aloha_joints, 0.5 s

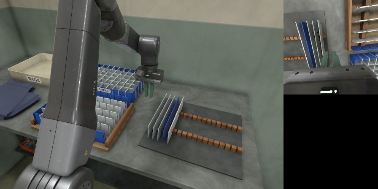R joints -4 41 80 0 59 6, 595 -25 153, 1 0 -100, 3 100 0, 12. Torso joints 485. Base. Camera -76 -238 630, 78 29 -56, 35 -94 0
[-0.075, 0.713, 1.389, 0.002, 1.032, 0.104, 0.11, 0.485, 0.000, 0.000, 0.000]

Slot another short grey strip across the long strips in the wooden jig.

[0.124, 0.794, 1.239, -0.001, 1.107, -0.081, 0.11, 0.485, 0.000, 0.000, 0.000]
